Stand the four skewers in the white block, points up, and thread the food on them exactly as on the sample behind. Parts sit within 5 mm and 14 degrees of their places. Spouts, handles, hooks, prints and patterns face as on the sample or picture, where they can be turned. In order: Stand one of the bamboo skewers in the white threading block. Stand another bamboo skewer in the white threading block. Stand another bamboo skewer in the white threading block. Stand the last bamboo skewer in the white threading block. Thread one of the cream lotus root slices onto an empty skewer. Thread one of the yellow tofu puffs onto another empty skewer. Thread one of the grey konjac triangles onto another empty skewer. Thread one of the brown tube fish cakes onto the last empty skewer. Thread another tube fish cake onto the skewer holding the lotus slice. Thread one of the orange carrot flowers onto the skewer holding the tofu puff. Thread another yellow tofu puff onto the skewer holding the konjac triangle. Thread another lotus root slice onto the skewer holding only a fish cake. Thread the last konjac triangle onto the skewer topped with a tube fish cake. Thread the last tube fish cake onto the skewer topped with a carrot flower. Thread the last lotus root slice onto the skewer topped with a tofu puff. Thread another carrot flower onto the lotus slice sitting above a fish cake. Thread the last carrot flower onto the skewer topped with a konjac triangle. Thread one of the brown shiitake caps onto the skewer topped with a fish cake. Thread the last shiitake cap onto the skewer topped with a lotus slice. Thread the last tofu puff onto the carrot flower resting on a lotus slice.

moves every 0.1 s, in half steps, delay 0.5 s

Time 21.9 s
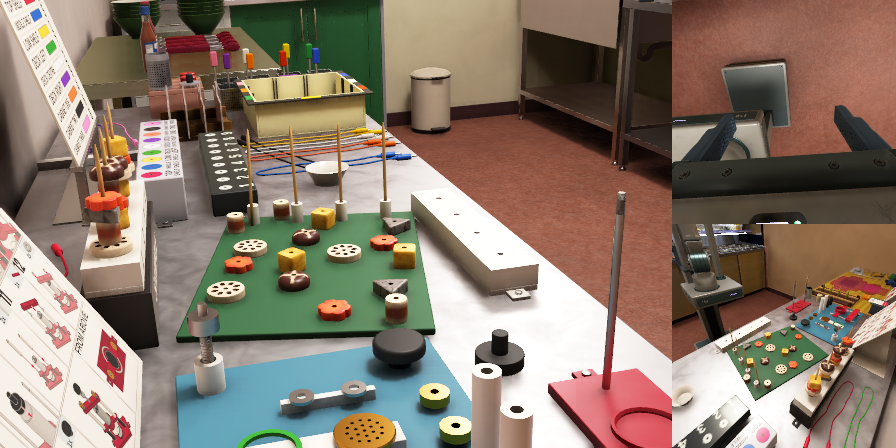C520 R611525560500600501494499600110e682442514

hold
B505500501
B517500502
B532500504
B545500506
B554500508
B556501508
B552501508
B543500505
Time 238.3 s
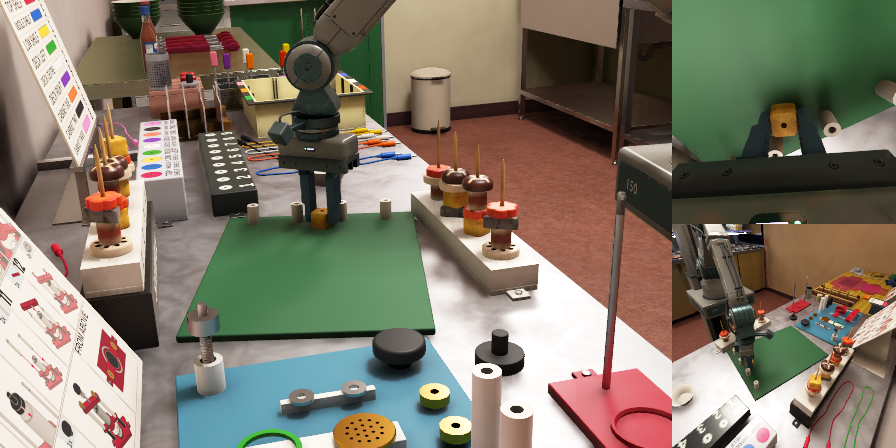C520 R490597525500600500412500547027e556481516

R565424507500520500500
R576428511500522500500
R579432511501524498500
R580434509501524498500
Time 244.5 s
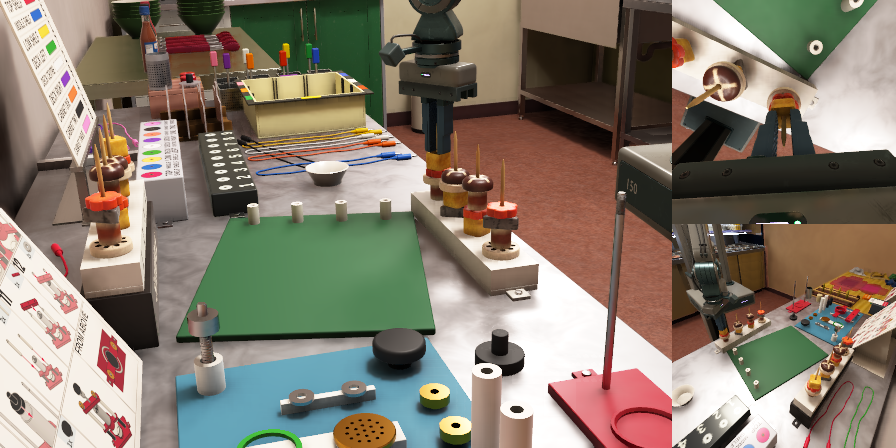C520 R534575533500600500433500574013e591452514

R481484482
R465484471500502500540
R450474469500512500540
R445456475500522500540
R452440486500530500540
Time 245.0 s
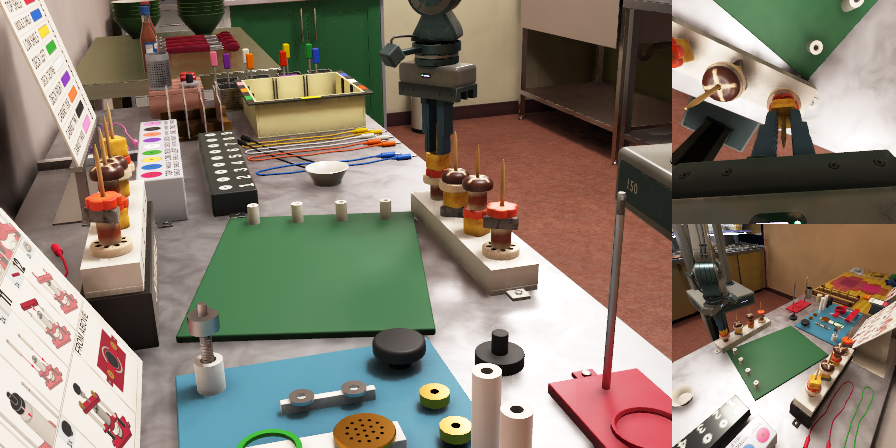C520 R534574533500600500433500574013e591451514

R458434497500536500536
R462434502500536500500
R461434504500536500500
R458430504500536500500
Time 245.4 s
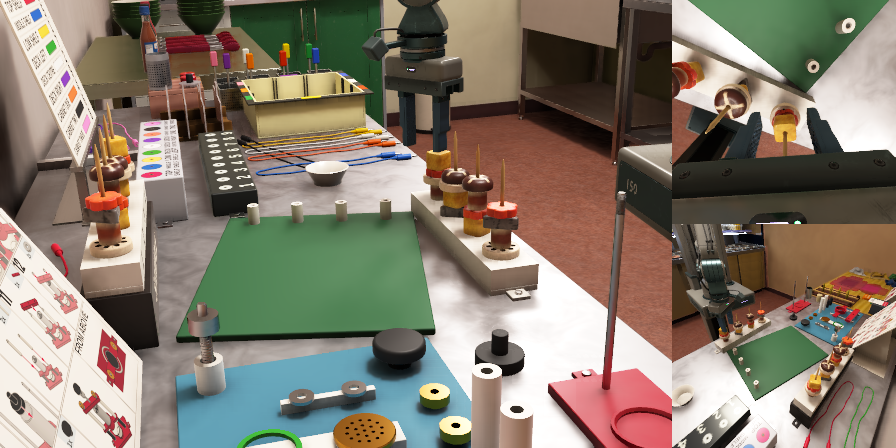C520 R525569527501600500437500578068e589452511

R461430504500532500500
R469442503500520500500
R477458502500510500500
R487478503
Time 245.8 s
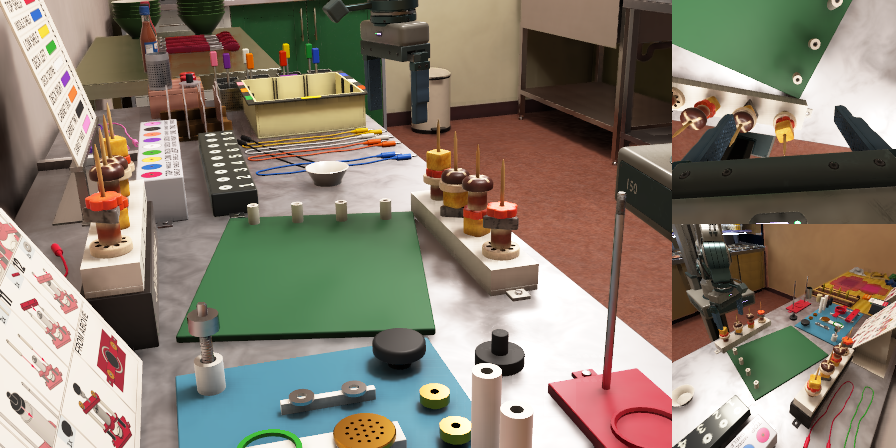C520 R516555526501600500460500592110e590452509

hold
hold
hold
hold
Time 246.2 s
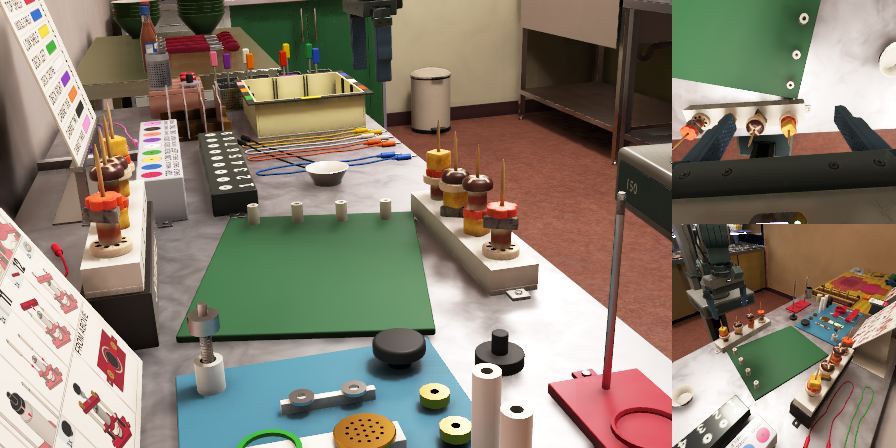C520 R509541527500600500479500598110e589452508

hold
hold
hold
hold
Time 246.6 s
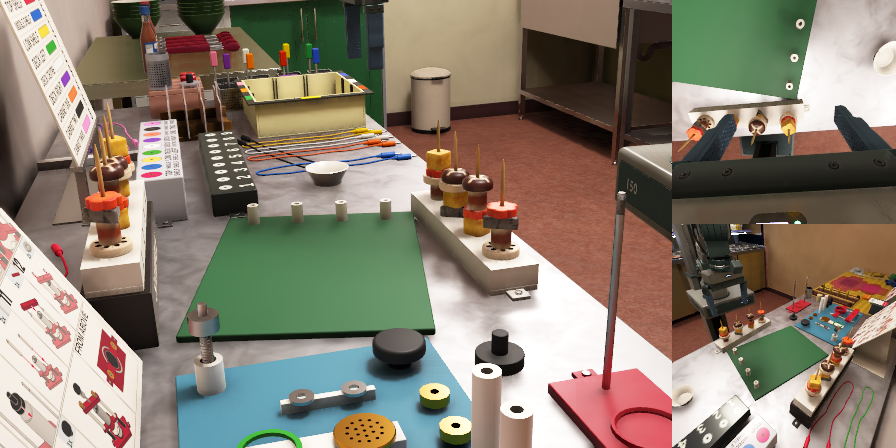C520 R508540527500600500480500598110e589452508

hold
hold
hold
hold
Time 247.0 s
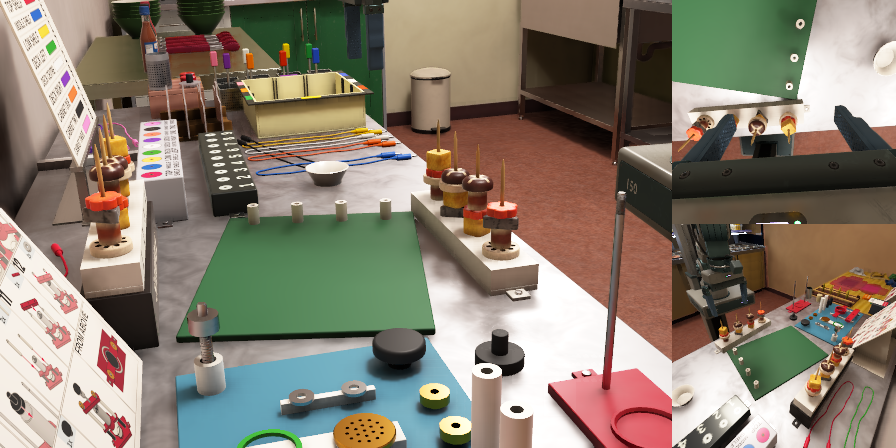C520 R508540527500600500479500598110e589452508

hold
hold
hold
hold
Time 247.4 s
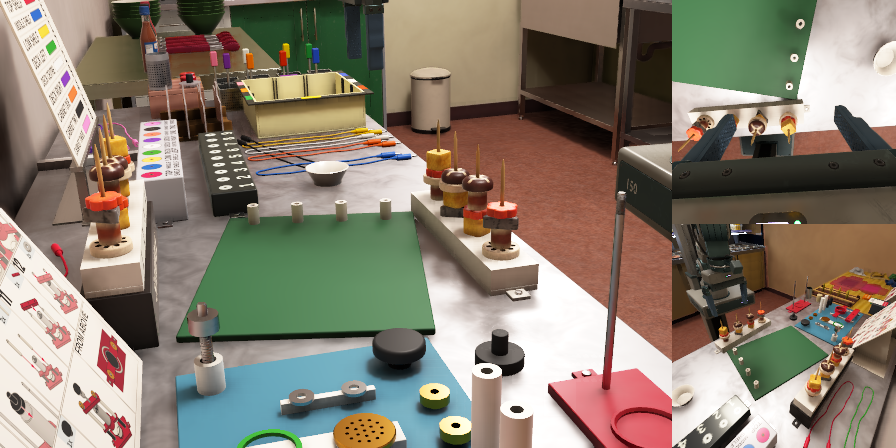C520 R508540527500600500479500598110e589452508

done
